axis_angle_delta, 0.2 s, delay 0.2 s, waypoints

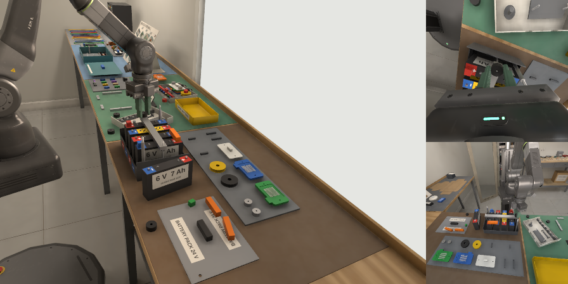R 480 -93 977, 0 0 -100, 98 17 0, 26. Base. Camera -27 -1010 1433, 60 64 -48, 75 -66 8

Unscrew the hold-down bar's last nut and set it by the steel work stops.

position: 0.0 0.0 0.3; rotation: 0.00 0.00 1.00 56.2; gripper: 0.0
base: 0.0 0.0 0.0
